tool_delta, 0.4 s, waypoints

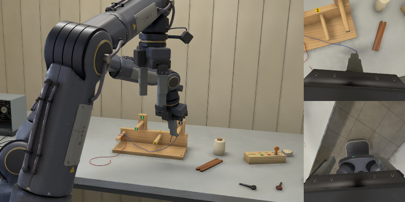R 4 181 873, 0 100 0, 38 0 -93, 110. L 91 407 1293, 14 95 28, 84 4 -54, 0. Camera 1347, 1 22 98, 100 -2 0

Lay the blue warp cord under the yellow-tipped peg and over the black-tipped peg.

R500500500500500500500 L545492487499510456501
